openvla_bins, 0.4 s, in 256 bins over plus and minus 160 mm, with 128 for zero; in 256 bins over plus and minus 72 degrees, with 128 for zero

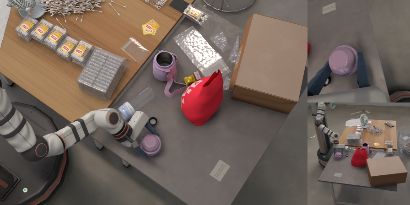R -36 179 1652, 57 60 56, -52 79 -32, 75. Camera 1602, 0 -38 -93

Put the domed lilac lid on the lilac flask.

131 68 104 128 122 113 175
